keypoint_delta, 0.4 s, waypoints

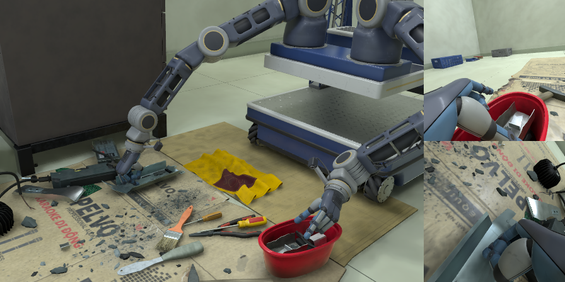R -229 686 1178, 26 96 13, -78 29 -55, 0, tips 18 37 68, 16 31 100, 5 37 63, -8 33 55. L 228 586 824, -72 67 -19, -1 26 97, 61, tips 13 11 103, 13 -88 104, 6 -36 62, -8 -34 55. Camera 697, 1 41 91, 100 -2 0

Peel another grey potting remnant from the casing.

R502503500499499501499499501t501501501i499506503m500500500r500500500 L436467560524513494506527548t500481502i500521502m500500500r500500500
